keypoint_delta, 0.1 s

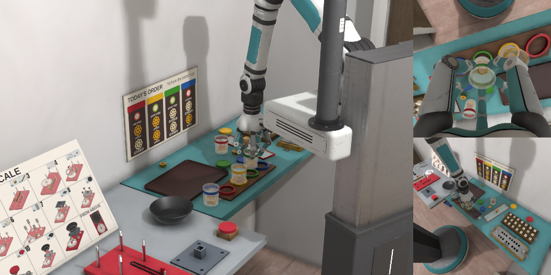R 149 872 1899, 0 100 0, -96 0 26, 48, tips 0 -32 146, 30 -10 146, 19 26 146, -19 25 146, -31 -10 146. Base. Camera 971, 0 40 92, 100 1 0

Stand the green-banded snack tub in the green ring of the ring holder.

R499519499486500505513500497t500503499i496502499m497497499r503496498l503502499
